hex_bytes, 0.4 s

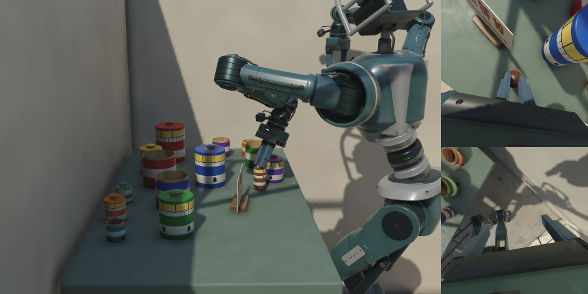R 445 267 2086, 0 100 0, 60 0 80, 110. L 126 512 1658, -39 90 -21, -47 0 88, 17. Base. Camera 602, 0 27 96, 100 0 0

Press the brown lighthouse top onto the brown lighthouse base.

8008008008008008000008327FB7A0800800800FFF800800800
